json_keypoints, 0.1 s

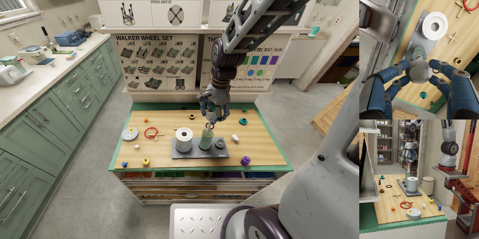R 597 54 260, -1 0 -100, 86 50 -1, 39, tips 18 -28 146, 18 27 146, -18 27 146, -18 -28 146. Base. Head 0 47. Camera 206 190 657, 68 0 -73, 0 -100 0
{"arm": {"points": [598.2, 53.8, 380.5, 571.0, 39.3, 260.8, 622.0, 68.9, 260.2], "thumb": [18.5, -28.0, 146.2], "index": [18.4, 27.0, 146.1], "middle": [-18.4, 27.2, 146.1], "ring": [-18.4, -28.0, 146.4]}, "base": [0.0, 0.0, 0.000], "head": [0.002, 0.822]}

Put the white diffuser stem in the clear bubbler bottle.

{"arm": {"points": [598.3, 53.8, 379.5, 577.5, 43.0, 259.7, 615.5, 65.1, 259.2], "thumb": [18.3, -20.9, 144.5], "index": [18.4, 15.9, 143.1], "middle": [-18.4, 16.5, 143.1], "ring": [-18.4, -16.4, 143.4]}}
